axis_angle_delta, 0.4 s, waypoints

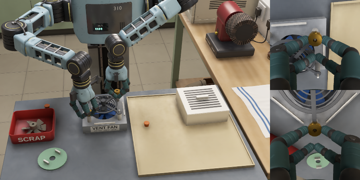R 515 -130 93, 0 0 -100, 75 66 0, 20, tips 18 -18 131, 19 18 130, -19 5 127, -19 -8 127. L 409 1 92, 1 0 -100, 10 99 0, 18, tips 19 17 131, 19 -17 131, -19 -5 126, -19 7 127. Base. Camera 1542 -82 977, -79 11 -61, 13 99 0

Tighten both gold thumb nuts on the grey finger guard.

right position: -1.7 -0.4 0.0; rotation: 0.00 0.00 -1.00 54.7; gripper: 0.5; thumb: 0.0 0.8 -0.3; index: 0.0 -1.0 -0.3; middle: 0.0 0.1 0.0; ring: 0.0 -0.2 0.1
left position: -0.9 -1.4 0.0; rotation: 0.00 0.00 -1.00 54.7; gripper: 0.3; thumb: 0.0 -0.7 -0.2; index: 0.0 1.1 -0.4; middle: 0.0 -0.2 0.2; ring: 0.0 0.2 0.2
base: 0.0 0.0 0.0
